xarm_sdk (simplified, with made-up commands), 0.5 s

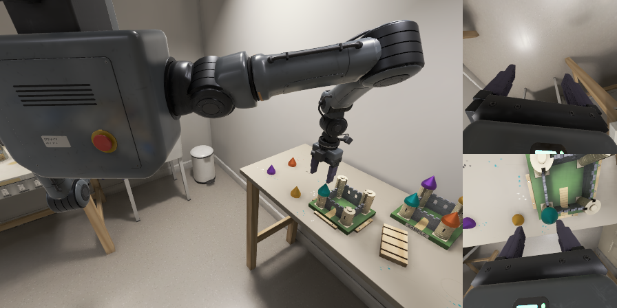R 257 -609 1014, 0 0 -100, -82 -57 0, 64. L 419 348 875, 0 0 -100, 0 100 0, 94. Base. Camera -437 -318 1515, 86 6 -51, 5 -100 -3
right.set_servo_cartesian([256.9, -609.1, 1013.8, -179.9, 0.1, -55.4])
right.set_gripper_position(576)
left.set_servo_cartesian([419.1, 347.9, 875.3, -180.0, 0.0, -180.0])
left.set_gripper_position(850)
base.move(0.0, 0.0, 0.0)

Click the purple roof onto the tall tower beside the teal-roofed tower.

right.set_servo_cartesian([353.4, -541.8, 986.7, -180.0, 0.2, -55.5])
left.set_servo_cartesian([419.4, 348.5, 875.5, -180.0, 0.0, -180.0])
base.move(-0.1, -0.1, 0.0)
